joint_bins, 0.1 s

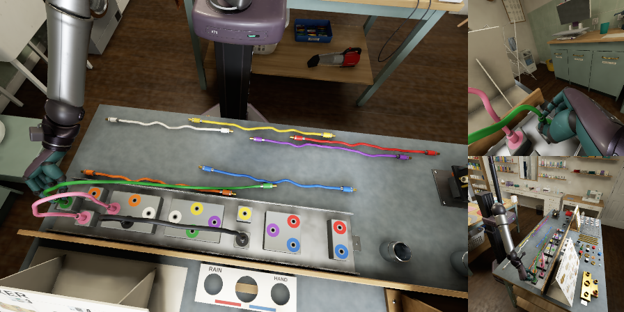R joints 43 71 3 70 -51 -24 95, 680 -385 935, 66 35 -66, 46 -89 0, 4, tips 14 33 124, 16 58 125, 7 45 63, -10 43 55, -22 42 50. Torso joints 805. Base. Camera 754 101 1506, -41 -5 -91, -13 99 1

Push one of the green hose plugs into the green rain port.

128 128 128 128 129 128 127 0 128 128 128 128 128 128 128 128 128 128 128 128 128 128 128 128 128 128 128
